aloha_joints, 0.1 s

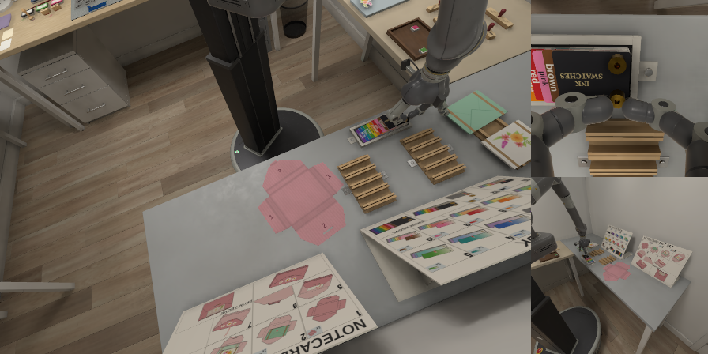R joints -10 59 -9 103 18 23 -77, 569 24 840, -1 1 -100, 60 80 0, 7, tips 0 -18 158, 30 112 168, 0 12 160, -30 109 170. Torso joints 924. Base. Camera 562 -574 1516, -35 26 -90, 81 57 -16
[-0.170, 1.029, -0.151, 1.804, 0.318, 0.400, -1.337, 0.05, 0.000, -0.018, 0.158, 0.030, 0.112, 0.168, 0.000, 0.012, 0.160, -0.030, 0.109, 0.170, 0.924, 0.000, 0.000, 0.000]

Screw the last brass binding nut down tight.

[-0.252, 1.043, -0.241, 1.803, 0.497, 0.433, -1.014, 0.00, 0.000, -0.016, 0.157, 0.030, 0.113, 0.167, 0.000, 0.010, 0.159, -0.030, 0.114, 0.166, 0.924, 0.000, 0.000, 0.000]
